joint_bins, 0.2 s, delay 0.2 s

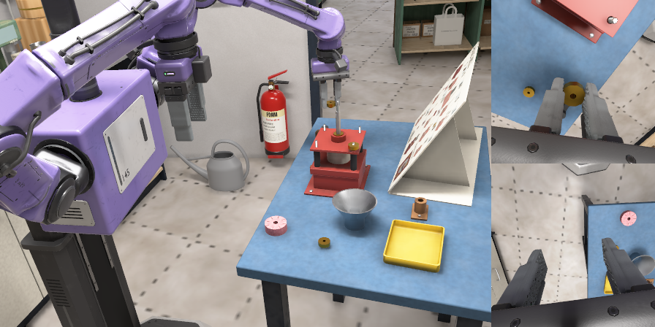R joints 154 45 71 110 95 128 -163, 340 -152 368, 0 0 -100, 0 100 0, 66. L joints 150 9 -15 87 20 -72 105, 533 389 169, 0 0 -100, -98 -21 0, 24. Torso joints 668. Base. Camera 634 -855 710, -24 83 -50, 97 22 -11

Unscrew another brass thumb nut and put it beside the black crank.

128 128 128 128 128 128 128 178 113 147 130 109 118 128 93 0 128 128 128 128
